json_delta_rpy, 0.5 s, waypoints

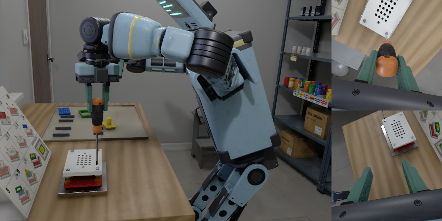R 451 123 309, -2 67 -74, 100 1 -1, 52. L 449 426 264, 1 0 -100, -89 -45 -1, 33. Base. Camera 288 1273 491, -4 -96 -26, -100 3 5

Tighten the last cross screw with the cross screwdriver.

{"right": {"position": {"x": -0.7, "y": -0.3, "z": -0.1}, "rotation": {"roll": 0.0, "pitch": 0.0, "yaw": -0.1}}, "left": {"position": {"x": 29.0, "y": -34.0, "z": 35.3}, "rotation": {"roll": -0.7, "pitch": 0.2, "yaw": 39.9}, "grip": 0.00}}
